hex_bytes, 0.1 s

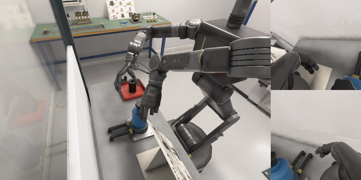R -35 513 603, 30 76 -58, -89 0 -45, 96, tips 15 -11 123, 24 105 124, 6 105 125, -10 40 66, -21 39 60. L 50 510 424, -1 100 0, 35 0 94, 57, tips 15 -11 125, 23 -84 125, 6 -84 126, -10 -40 66, -22 -39 60. Base. Camera 709, 0 66 75, 100 0 0

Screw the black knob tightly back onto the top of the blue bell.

7F98037FE8008008000008008008008008008008008008008008008008008008008D285F810800800800651800800800800800800800800800800800800800800800800800800
